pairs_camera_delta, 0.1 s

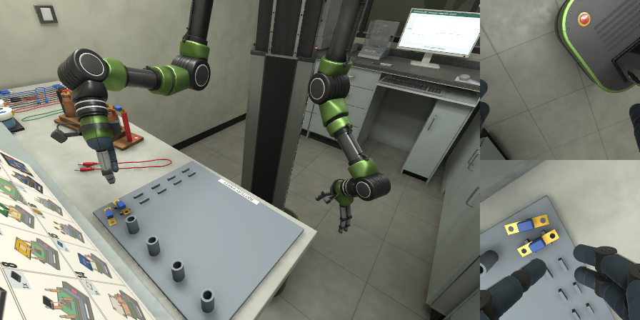R -320 31 602, -6 82 57, -44 -53 72, 25, tips 0 -22 145, 12 21 146, -12 20 146. L 343 199 926, -11 74 67, -40 -64 65, 126, tips 0 75 145, 12 -74 147, -12 -74 147. Base. Camera 1337, 6 -83 -56

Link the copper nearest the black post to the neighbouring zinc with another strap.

R: position x=+17 y=+37 z=-9 rotation rx=-0.2 ry=-3.3 rz=-2.3 thumb thumb_x=+0 thumb_y=+0 thumb_z=+0 index index_x=+0 index_y=+0 index_z=+0 middle middle_x=+0 middle_y=+0 middle_z=+0 | L: position x=+0 y=+0 z=+0 rotation rx=+0.0 ry=+0.0 rz=+0.0 | base forward=+0 left=+0 turn_left=+0.0
